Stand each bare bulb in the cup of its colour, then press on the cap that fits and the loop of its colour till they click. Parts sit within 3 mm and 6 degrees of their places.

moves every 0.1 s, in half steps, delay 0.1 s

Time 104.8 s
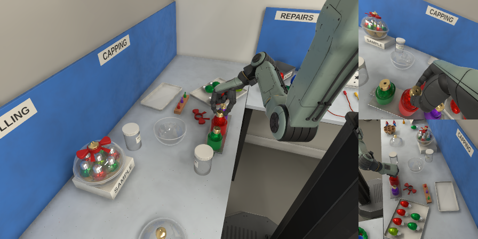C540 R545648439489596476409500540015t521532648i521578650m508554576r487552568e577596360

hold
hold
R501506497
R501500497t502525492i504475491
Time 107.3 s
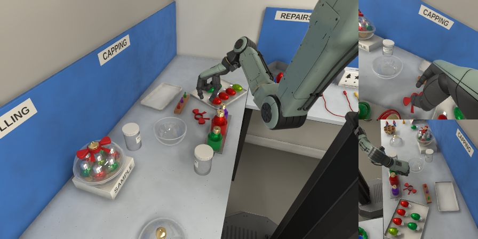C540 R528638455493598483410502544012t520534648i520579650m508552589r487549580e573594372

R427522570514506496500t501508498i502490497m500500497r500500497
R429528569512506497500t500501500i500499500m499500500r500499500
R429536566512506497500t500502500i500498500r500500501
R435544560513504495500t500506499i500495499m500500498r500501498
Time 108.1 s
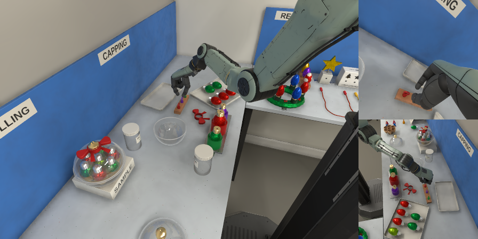C540 R499653482500600498413501550007t519538648i521574650m508552589r487548579e559585393

hold
R502502499
hold
hold
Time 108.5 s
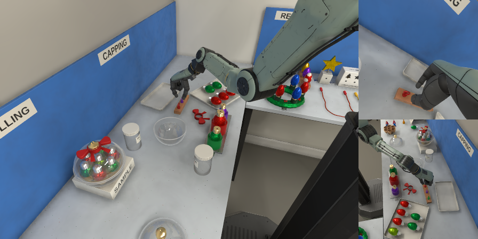C540 R499655483500600500414500550010t519535649i521577650m508552590r487548580e559585393

R498514497
R496526493
R496536489
R494538490
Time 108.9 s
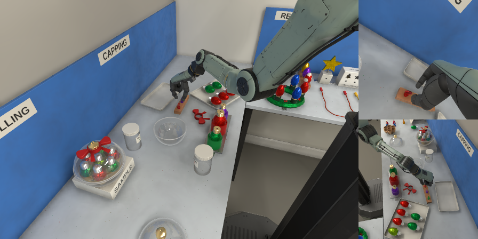C540 R498658482500600500414500550010t519535649i521577650m508552590r487548580e558585393

R494534490
R496524493
R500514496
hold
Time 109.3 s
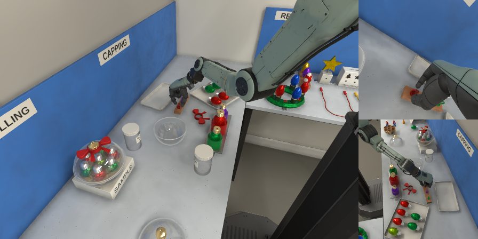C540 R497666480500600500414500550010t519535649i521577650m508552590r487548580e558585393

hold
R500500500
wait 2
Rt500503500i500499500
Rt500506500i500496500
hold
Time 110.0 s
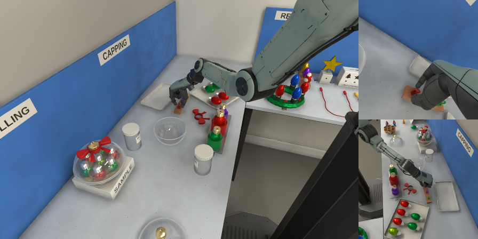C540 R497666480500600500414500550010t519536649i521576650m508552590r487548580e558585393

Rt500506500i500496500
Rt500505500i500495500
Rt500505500
Rt500505500i500495500
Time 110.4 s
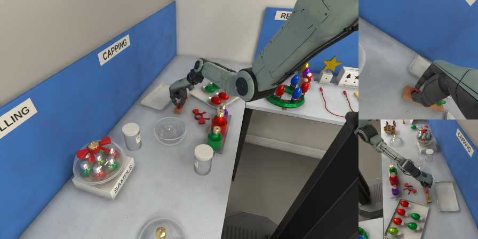C540 R497666480500600500414500550000t519543649i521572650m508552590r487548580e558585393

Rt500505500i500495500
Rt500505500i500495500
Ri501495500
R500496500t501504499i501495499m500500499r500500499
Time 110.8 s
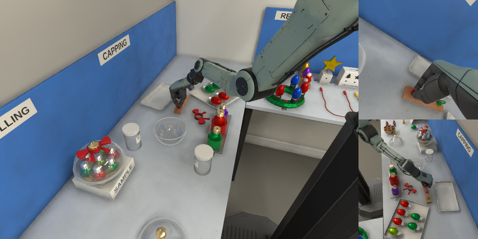C540 R497666480500600500414500550000t519548649i522566651m508552590r487548580e558585393

R500482500t501508497i502492497m500500496r500500496
R501464497t501507498i501493498
R506438494500498500500t501508498i501493498m500500496r500500496
R513418490500496500500m500500496r500500497
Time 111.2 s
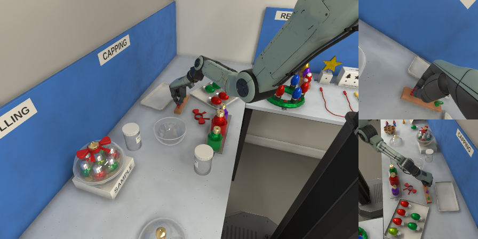C540 R497662480500600500414500550000t520551648i523563650m508552587r487549577e558586391

R524410482500496500500r500500497
R536410470500496500500m500500496r500500497
R549420460m500500496r500501497
R558430453497496499500r500501497
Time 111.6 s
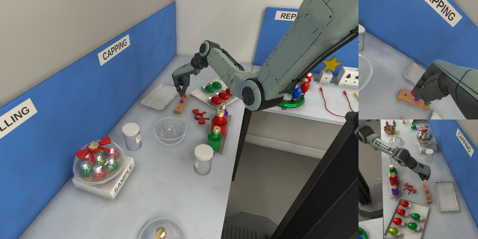C540 R502643476500600501412499548000t519551649i523563650m508553582r487549573e562589385

R566444446497494499500m500501497
R573454442t501507498r500501498
R578466439497496499500
R580476438497494499500r500501499
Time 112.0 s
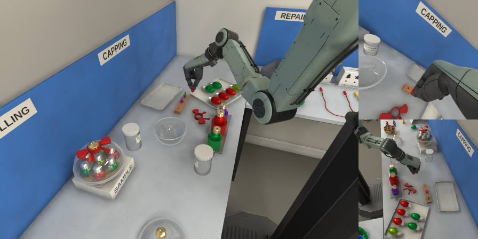C540 R517630464499600501411499546000t519551649i523563650m508553578r487550570e569593374

R580486435
R580496435498496497500
R578506439498496497500
R569514447497496499500
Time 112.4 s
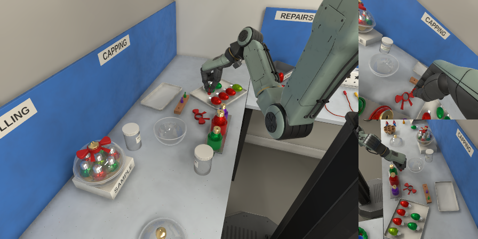C540 R535626450499600501410499543000t519551649i523563650m508554578r487551569e575596360

R549520460497496499500
R528522477
R513516490
hold
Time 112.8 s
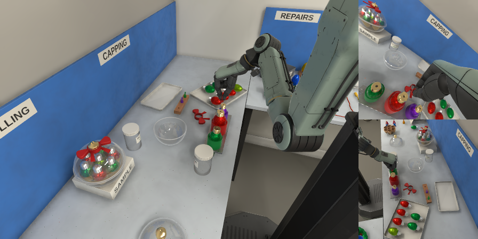C540 R546629441499600501409499541000t519551649i523563650m508554578r487551569e576597351

hold
hold
hold
R500514496501500502500
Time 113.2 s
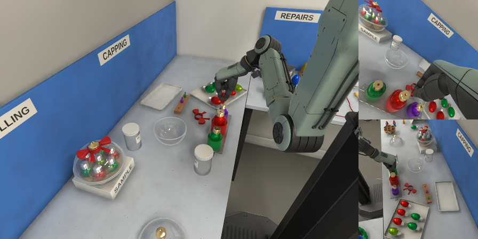C540 R546630441500600500409500541000t519551649i523563650m508554578r487551569e576597351

R498526492503500505500
R497530490502500508500
R498530492501500506500
R500524496
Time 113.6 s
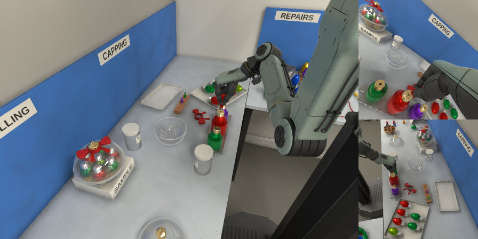C540 R546636439496600501409496541000t519551649i523563650m508554578r487551569e576597347

R499516498
R500514500
R500514500
hold
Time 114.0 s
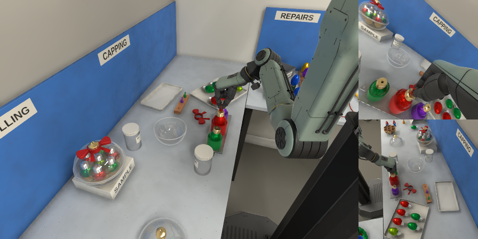C540 R546640439495600501409495541000t519551649i523563650m508554578r487551569e576597346

hold
hold
R501506497
R501510495
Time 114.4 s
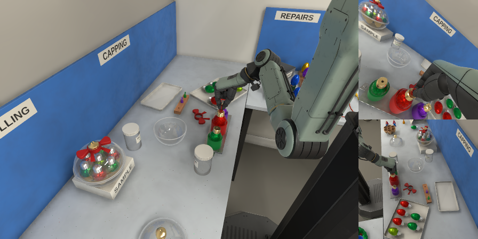C540 R546640439495600502409495541000t519551649i523563650m508554578r487551569e576597346

R500514496
R500520496500500500500
R501526497
R501530497
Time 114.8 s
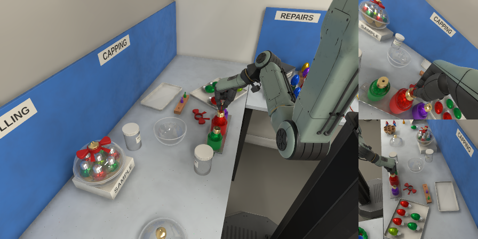C540 R546641439495600503409494541000t519552649i523563650m508554578r487551569e576597345

hold
R500530496
hold
hold
R500512496t501504499i501494498
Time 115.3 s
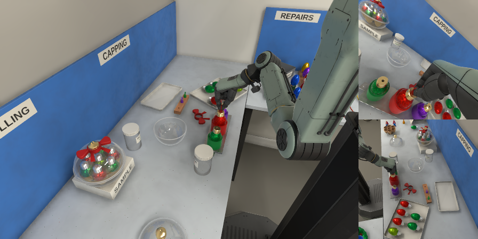C540 R546641439494600503409494541000t519553648i522564651m508554578r487551569e576597345

R500498496t501503499m500500501r500500501
R505496504t501503499i500495499r500500502
R509498508i500496499m500499502r500499502
R507498505m500499502r500499502
